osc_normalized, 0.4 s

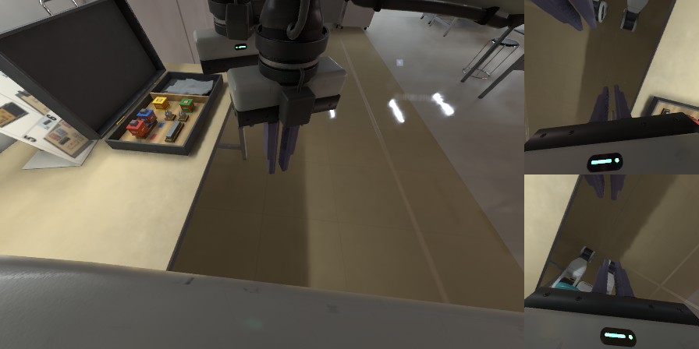R 350 0 1013, 0 0 -100, 37 -93 0, 14. L 471 79 1014, 0 0 -100, -38 93 0, 14. Base. Head 6 54. Camera 142 7 1268, 58 6 -81, 10 -100 0

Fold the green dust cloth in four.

[0.000, 0.000, 0.000, 0.000, 0.000, 0.000, 0.78, 0.000, 0.000, 0.000, 0.000, 0.000, 0.000, 0.79, -0.488, -0.001, -0.003, 0.000, 0.000]
